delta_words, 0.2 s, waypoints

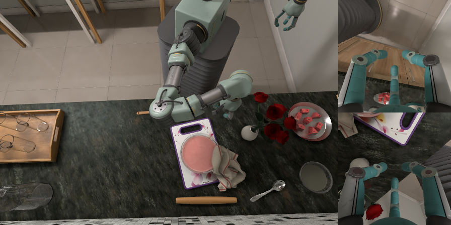R 218 812 321, 0 100 0, -19 0 98, 36, tips 0 -26 146, 22 13 147, -22 13 147. L 595 824 821, 0 100 0, 66 0 75, 35, tips 0 26 147, 22 -13 146, -22 -13 146. Base. Camera 1899, -4 93 36, 100 4 0

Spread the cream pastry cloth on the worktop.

R left 2 near 10 tipaway 0 close 3t500502500i497499499m503498499 L left 1 tipaway 0 open 1t500500499i500500500m500500500 B500500500
